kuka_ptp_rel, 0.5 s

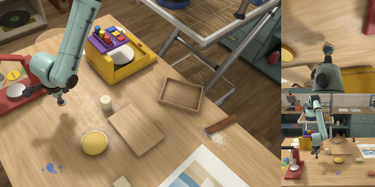R joints -12 69 4 71 -6 40 19, 927 46 57, 0 0 -100, 0 -100 0, 0. Camera 1031 604 797, -41 -44 -80, -78 63 5

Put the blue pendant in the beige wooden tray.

PTP_REL {A1 -4.67, A2 -8.61, A3 -2.53, A4 17.89, A5 3.19, A6 -9.47, A7 1.90}
